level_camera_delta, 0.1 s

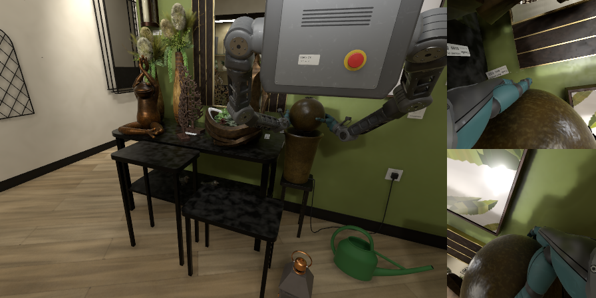R 579 276 1266, -82 -21 53, 55 -1 84, 96, tips 18 -37 106, 22 130 107, 4 132 107, -12 131 104. L 481 288 1323, 92 -26 28, 17 -37 -91, 19, tips 66 -89 87, 30 -120 116, 5 -127 122, -16 -116 119. Base. Camera 1168, 1 37 93, 100 -2 0

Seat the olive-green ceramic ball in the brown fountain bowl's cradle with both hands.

R508500499500500501500t498504503i499497502m500498501r500499501 L498496497498503497503t502501500i501493495m501492495r496513504 B500500500
